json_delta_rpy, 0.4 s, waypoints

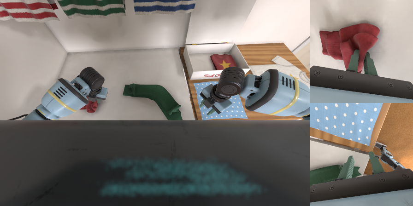R 379 -243 214, 0 0 -100, -84 -54 -1, 40. L 465 329 143, 3 34 -94, -7 -94 -34, 15. Base. Head 0 62. Camera 136 0 728, 47 0 -88, 0 -100 0

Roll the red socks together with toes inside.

{"right": {"position": {"x": 0.1, "y": 0.1, "z": 0.2}}, "left": {"position": {"x": -1.4, "y": -8.3, "z": 22.7}, "rotation": {"roll": -12.7, "pitch": 1.1, "yaw": 1.7}, "grip": 0.09}, "base": {"forward": 0.0, "left": 0.1, "turn_left": 0.0}}
